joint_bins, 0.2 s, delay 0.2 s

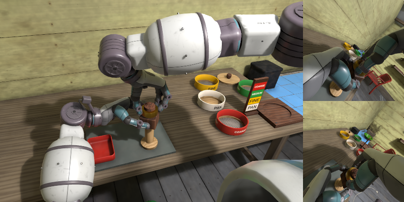R joints 133 -17 -100 76 85 -112 148, 627 313 186, 0 0 -100, 52 -86 0, 48, tips 26 23 154, 29 92 155, 4 91 154. L joints 40 36 14 100 108 -83 18, 626 318 138, -30 -92 -26, -95 31 1, 52, tips 22 -22 153, 29 -94 154, 5 -95 154. Torso joints 372. Base. Camera 50 324 622, 82 -3 -58, -2 -100 1

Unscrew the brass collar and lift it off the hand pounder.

125 135 131 141 112 136 105 70 127 128 128 128 128 128 128 128 128 128 128 128 128 128 128 128 80 128 128 128 128 128 128 128 128 128 128 128 128 128
